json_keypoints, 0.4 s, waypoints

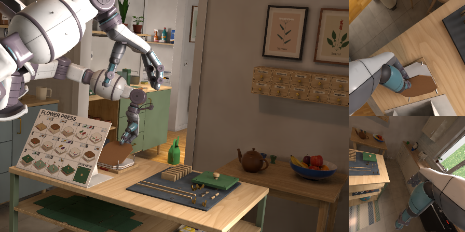R 392 -514 532, 1 -1 -100, 100 0 1, 119, tips 21 -14 152, 30 130 154, 6 130 155. L 597 383 114, -62 -52 -59, -33 -52 79, 0, tips 21 -49 153, 25 -69 155, 9 -55 79. Base. Camera 69 -1783 687, 34 92 -18, 94 -33 8
{"right": {"points": [391.3, -512.8, 652.3, 323.0, -514.1, 531.7, 462.0, -513.9, 533.0], "thumb": [21.3, -13.6, 151.9], "index": [29.9, 129.6, 153.6], "middle": [5.8, 130.3, 154.5]}, "left": {"points": [671.0, 445.7, 184.9, 593.8, 378.2, 121.8, 600.3, 388.5, 106.0], "thumb": [21.4, -48.6, 153.2], "index": [24.6, -69.1, 154.8], "middle": [8.6, -55.0, 78.8]}, "base": [0.0, 0.0, 0.000]}

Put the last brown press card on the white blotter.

{"right": {"points": [391.5, -512.9, 652.2, 323.1, -514.1, 531.6, 462.1, -514.0, 532.9], "thumb": [21.2, -13.5, 151.9], "index": [30.0, 129.5, 153.6], "middle": [5.7, 130.2, 154.5]}, "left": {"points": [670.5, 444.9, 169.6, 600.2, 384.4, 92.8, 608.4, 396.0, 78.8], "thumb": [21.3, -41.9, 153.1], "index": [23.6, -74.7, 154.6], "middle": [8.6, -55.0, 79.9]}, "base": [-0.1, 0.1, 0.000]}
